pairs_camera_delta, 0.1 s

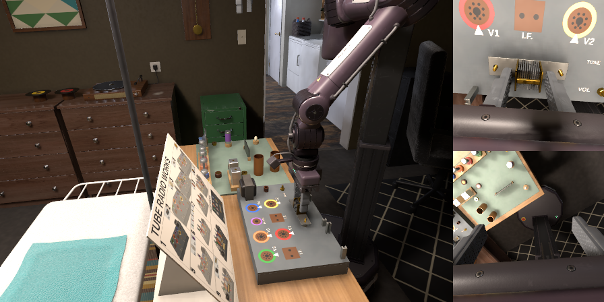R 71 -551 1094, 5 88 46, 37 -45 81, 110. L 210 145 797, 5 88 47, -10 -46 88, 42. Base. Camera 595, -5 -89 -46

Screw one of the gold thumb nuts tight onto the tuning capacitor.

R: position x=+1 y=+0 z=+0 | L: position x=-2 y=-27 z=-13 rotation rx=+0.0 ry=+0.0 rz=-0.1 grip=-9 | base forward=+0 left=+0 turn_left=+0.0
